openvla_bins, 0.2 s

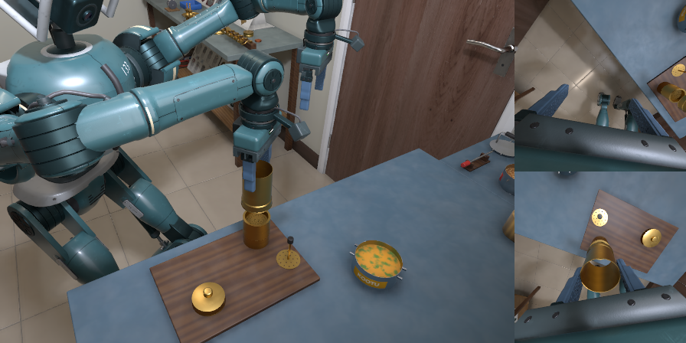R 0 7 695, -2 79 62, -42 56 -72, 59. L 136 -191 878, -2 78 62, -41 56 -72, 110. Base. Camera 1397, 2 -78 -62

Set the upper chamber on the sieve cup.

128 133 133 128 128 128 113 128 128 128 128 128 128 255 128 128 128
